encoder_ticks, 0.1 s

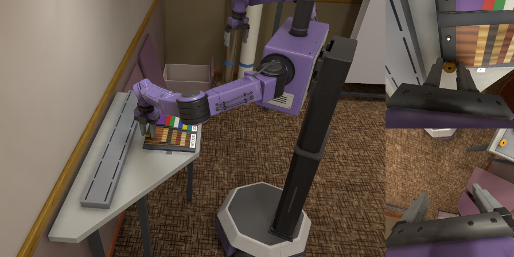R joints 155 73 35 129 74 105 -128, 383 -291 257, 0 0 -100, 62 79 0, 94. L joints 87 62 74 95 -68 -85 158, 512 338 63, 0 0 -100, -98 -17 0, 33. Torso joints 780. Base. Camera -114 1199 935, 34 -70 -63, -89 -45 2
3810,2881,2442,3519,2892,3240,596,94,3040,2751,2887,3124,1270,1081,3848,33,780,0,0,2048

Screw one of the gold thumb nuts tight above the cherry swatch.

3810,2881,2443,3519,2892,3240,596,94,3041,2751,2886,3125,1270,1081,3851,33,780,0,0,2048
